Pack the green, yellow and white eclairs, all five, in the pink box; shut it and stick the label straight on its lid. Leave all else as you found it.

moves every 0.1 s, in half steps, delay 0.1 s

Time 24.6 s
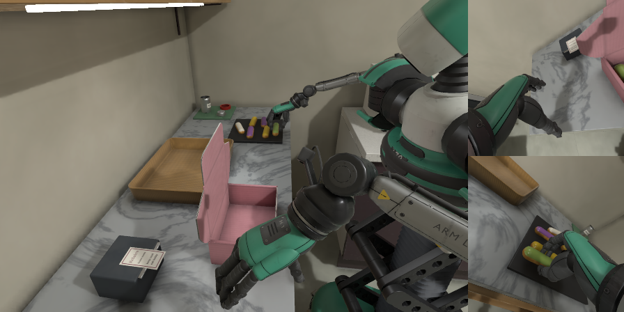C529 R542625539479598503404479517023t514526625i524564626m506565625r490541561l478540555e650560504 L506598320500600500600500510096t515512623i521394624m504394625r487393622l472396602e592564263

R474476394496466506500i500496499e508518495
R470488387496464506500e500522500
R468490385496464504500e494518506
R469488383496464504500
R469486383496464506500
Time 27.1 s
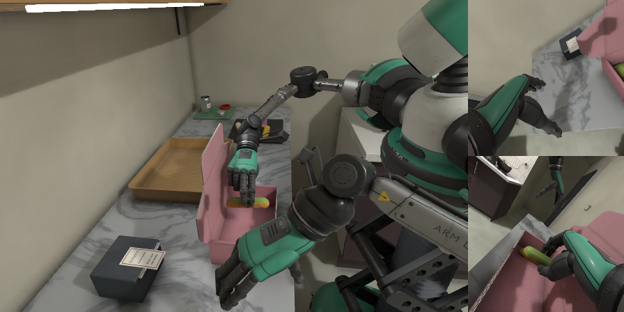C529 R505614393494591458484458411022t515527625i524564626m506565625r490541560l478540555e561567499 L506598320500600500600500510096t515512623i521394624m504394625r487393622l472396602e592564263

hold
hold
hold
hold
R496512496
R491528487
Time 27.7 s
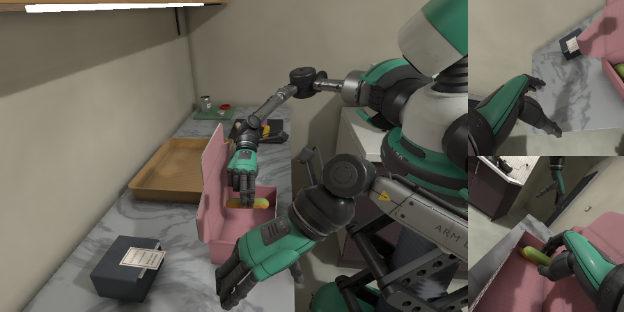C529 R504615393493591458485458411022t515527625i524564626m506565625r490541560l478540555e561568499 L506598320500600500600500510096t515512623i521394624m504394625r487393622l472396602e592564263

R488548477e478518476
R486562471e474524470
R488568469
R494564471
R498546480
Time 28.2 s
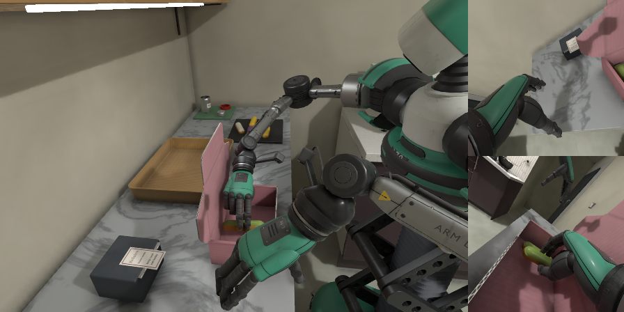C529 R501631386494591458485458411022t515527625i524564626m506565625r490541560l478540555e555576491 L506598320500600500600500510096t515512623i521394624m504394625r487393622l472396602e592564263

R499528486
R500514494
hold
hold
hold
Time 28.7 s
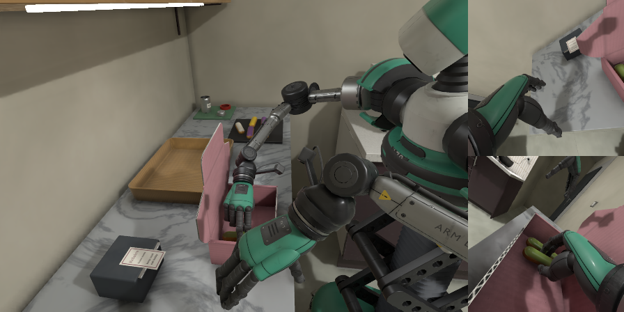C529 R501635384493591458485458411022t514527624i525564626m506565626r490541560l478540555e554578489 L506598320500600500600500510096t515512623i521394624m504394625r487393622l472396602e592564263

R500500500t502504499i499498499
R500498500t501501500i500499500m500499500
Rt500499500i500501500m500501500
R500496500t499498500i500501500m500502500
R500496500t499498500i500502500m500502500
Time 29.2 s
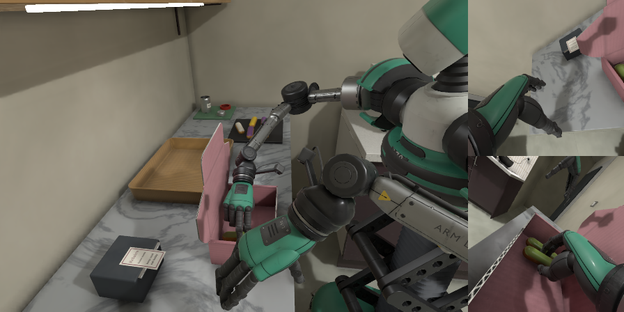C529 R501635384493591458485458411024t515526624i525565626m506566626r490541560l478540555e554578489 L506598320500600500600500510096t515512623i521394624m504394625r487393622l472396602e592564263

R500492500t500497500i500502500m500503500
R500478500t500494500i500508500m500506500r500500502l500500501
R502458502t501489500i500512500m500511500r500499503l500500502e499470508
R505428514t501487500i499515500m500513500r500499504e508452521
R512408533500502500500t501491500l500500502e523446536
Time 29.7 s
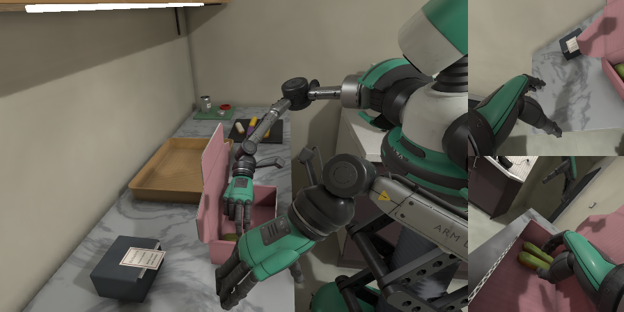C529 R501625385493591458485458411046t515516624i524577626m506577626r490540563l478540557e555572492 L506598320500600500600500510096t515512623i521394624m504394625r487393622l472396602e592564263

R519418564502510498500r500500502e550448556
R527446594504520494500r500500502l500500502e575458570
R530470613505528492500e593470571
R531490619505532490500
R529494619507534490500l501499501
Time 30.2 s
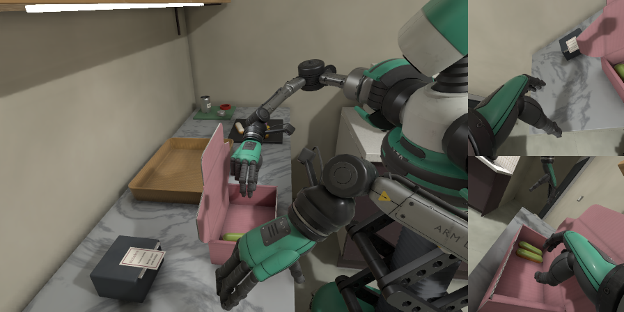C529 R508612410489592463465461415056t515511624i524583626m506582626r490540566l478540559e576562509 L506598320500600500600500510096t515512623i521394624m504394625r487393622l472396602e592564263

R529498621507534490500
R527500620507534490500
R527504622507534488500
R525506622507534490500
R523510622509534491500e602522500
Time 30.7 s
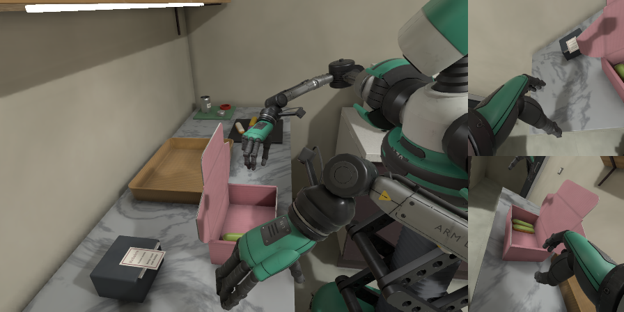C529 R516612443486595472436469429056t515511624i524583626m506582626r490540566l479539560e608566517 L506598320500600500600500510096t515512623i521394624m504394625r487393622l472396602e592564263

R521512624509534491500
R519514624507534490500
R521516624507534490500
R519516624509534491500e559510486
R519514622509534491500e549508486
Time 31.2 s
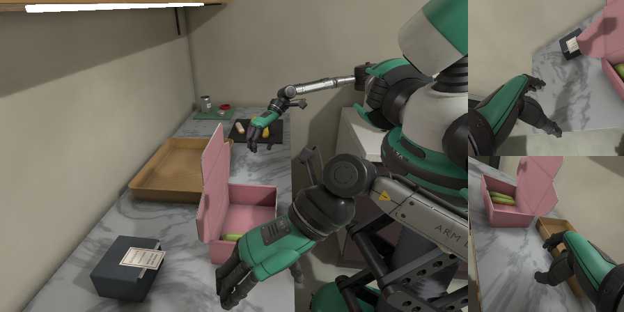C529 R521616477486597482415479452056t515511624i524583626m506582626r490540566l479539560e629570514 L506598320500600500600500510096t515512623i521394624m504394625r487393622l472396602e592564263

R519514622507534490500e541504487
R519514622507534490500e529496490
R519514622509534491500e525496492
R519514622509534491500e514494495
R519516620507534490500e510494497
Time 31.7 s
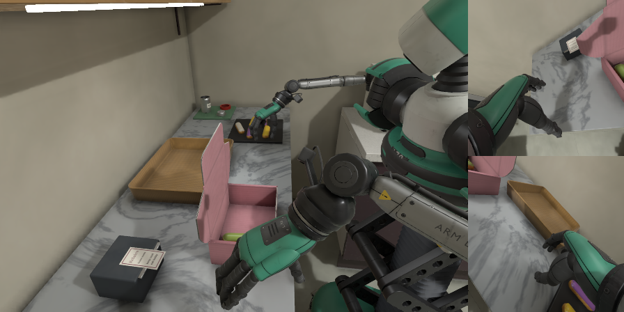C529 R527620510491599491402489481056t515511624i524583626m506582626r490540566l479539560e637570511 L506598320500600500600500510096t515512623i521394624m504394625r487393622l472396602e592564263

R519514620507534490500e502492500
R519514620509534491500e496498502
R517512616509534493500
R516512607507530492500
R510506583506522494500
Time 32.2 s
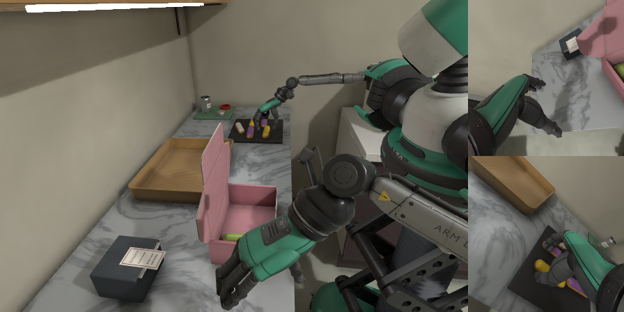C529 R532624542497600498401497512056t515511624i524583626m506582626r490540566l479539560e636569512 L506598320500600500600500510096t515512623i521394624m504394625r487393622l472396602e592564263

R506504555504516496500
R502502524504508498500
R502500506
hold
R500500500
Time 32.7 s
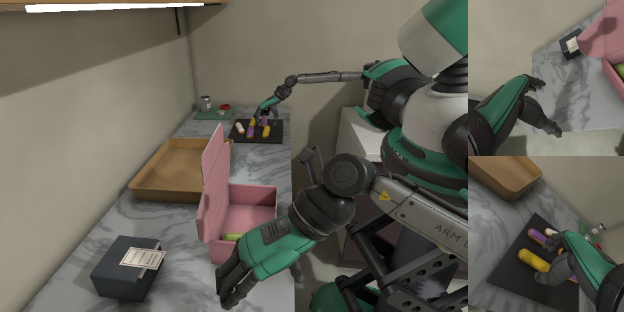C529 R533625549499600500402499519056t515511624i524583626m506582626r490540566l479539560e634568513 L506598320500600500600500510096t515512623i521394624m504394625r487393622l472396602e592564263

R500502500t500503500i500498500m500497500
R500510500t500505500i500496500m500494500
R500520500500502500500i500496500
R498532500t500504500i500495500m500494500
R498540500500502500500t500504500i500495500m500494500
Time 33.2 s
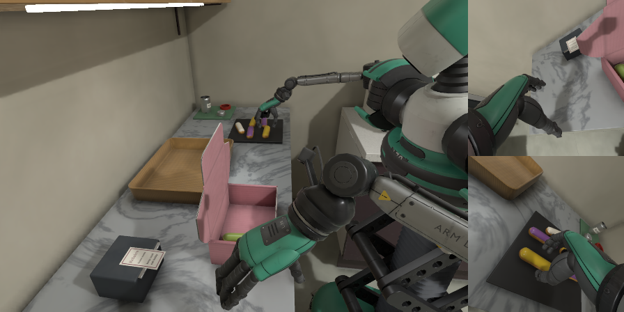C529 R533629550499600500402499520046t515516624i523578626m506576626r490540566l479539560e633568513 L506598320500600500600500510096t515512623i521394624m504394625r487393622l472396602e592564263

R500538500500502500500t500504500i500494500m500494500
R500528500500502500500t500504500i500494500m500494500
R500514500t499504500i500494500m500494500
Rt499504500i500494500m500494500
Rt500504500i500493500m500494500
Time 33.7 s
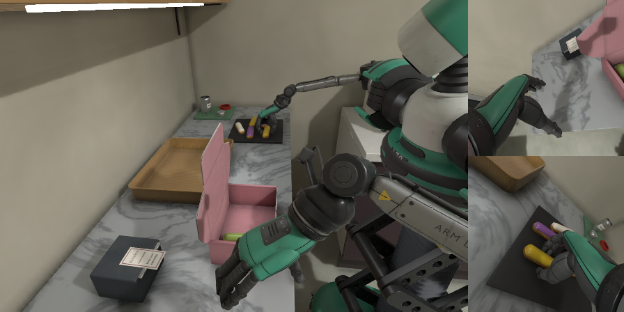C529 R532635550499600500402499521032t515522625i524571626m506567626r490540566l479539560e632568513 L506598320500600500600500510096t515512623i521394624m504394625r487393622l472396602e592564263

Rt500505500i500493499m500494499
Rt500501500i500492499m500499499
Ri500493499
Rt500504499i500499500m500497499
Rt500507499i499499499m500495499r500501498l500500498
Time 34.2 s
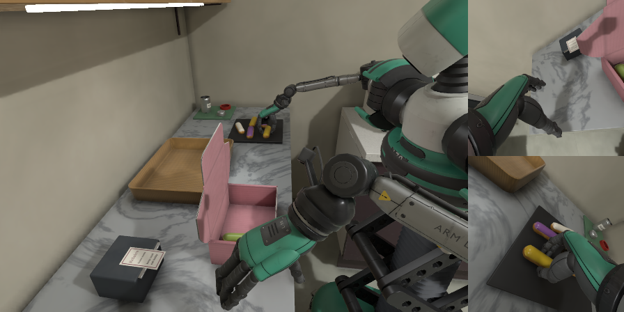C529 R533635550499600500402499521026t515523625i524564626m506564625r490540566l479539560e632568513 L506598320500600500600500510096t515512623i521394624m504394625r487393622l472396602e592564263

Rm500496499r500500497
Rl501500497
R500498500i500498500r500500497
R500480500l501501498
R498460494e510504497
